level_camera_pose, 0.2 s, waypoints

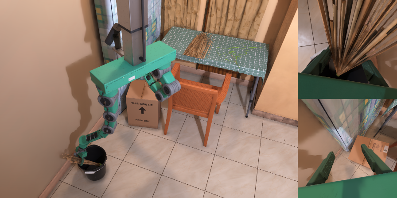R -185 1318 1857, -29 71 64, 91 0 42, 79. L -653 1886 1163, -33 88 -33, -70 0 72, 79. Base. Camera 2217, -1 69 73, 100 1 0
R454830714471571564591500542079 L337971541467588467430500572079 B500500500

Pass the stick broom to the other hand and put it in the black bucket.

L332975536471592472430500572071
